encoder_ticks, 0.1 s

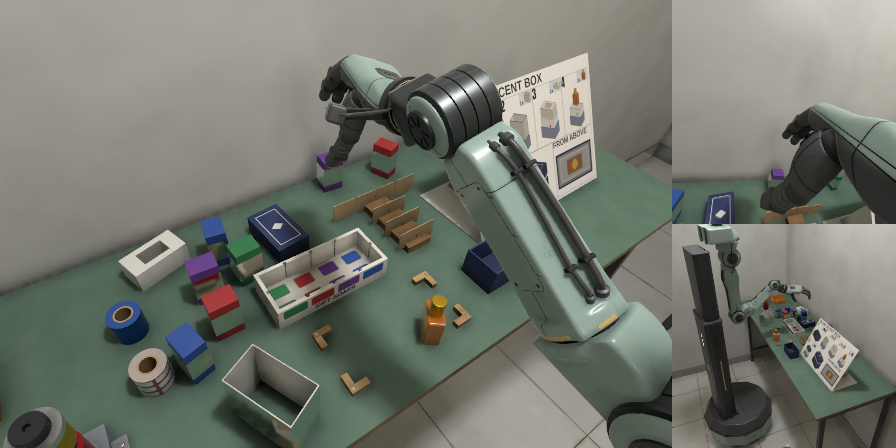R joints 4 -5 131 -19 -62 38, 600 -72 304, 55 2 -83, 68 -59 44, 94, tips 20 0 148, 27 112 150, 5 113 150, -16 114 145. Torso joints 760. Base. Camera 204 312 631, 51 -51 -70, -70 -72 2
2089,1990,3538,1830,1343,2486,94,20,0,148,27,112,150,5,113,150,-16,114,145,760,0,0,2048

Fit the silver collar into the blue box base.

2103,1974,3553,1919,1352,2361,94,20,-1,149,27,112,150,5,112,150,-16,114,145,760,0,0,2048
